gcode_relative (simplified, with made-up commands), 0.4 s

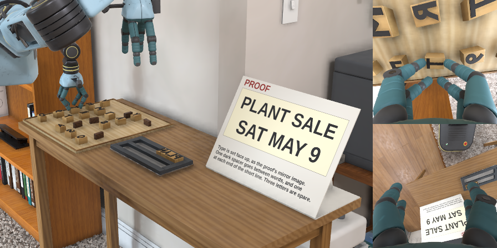R 343 -278 426, 0 0 -100, 0 100 0, 112, tips 19 -66 131, 19 66 131, -19 66 131, -19 -66 131. L 274 589 37, -2 7 -100, -98 -22 0, 29, tips 18 23 130, 19 -23 131, -19 -12 128, -19 12 128. Base. Camera 47 -1586 736, 28 90 -34, 95 -30 0

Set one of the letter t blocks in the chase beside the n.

T2 G91 G1 X0.2 Y0.2 Z9.2 A0.0 B0.0 C0.0 S14.3
T2 M100 (thumb) 0.0 2.9 1.4
T2 M100 (index) 0.0 -4.9 2.3
T2 M100 (middle) 0.0 -4.9 2.2
T2 M100 (ring) 0.0 5.0 2.3
